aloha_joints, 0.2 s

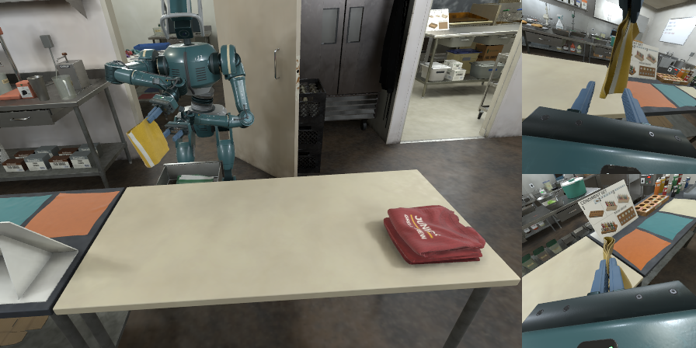R joints 99 11 -103 94 38 -108 -68, 579 -89 1102, 76 -52 -40, -57 -82 0, 4. L joints 29 12 -68 107 -45 -61 72, 497 -56 980, 96 -26 -6, -26 -97 1, 50. Torso joints 424. Base. Camera 1708 356 1524, -85 0 -53, 2 100 -5
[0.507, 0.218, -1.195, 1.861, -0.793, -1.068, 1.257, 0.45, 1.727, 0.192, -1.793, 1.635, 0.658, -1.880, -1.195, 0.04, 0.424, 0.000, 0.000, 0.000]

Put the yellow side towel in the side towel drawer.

[0.519, 0.236, -1.192, 1.875, -0.753, -1.049, 1.239, 0.48, 1.727, 0.192, -1.794, 1.634, 0.658, -1.880, -1.196, 0.00, 0.424, 0.000, 0.000, 0.000]
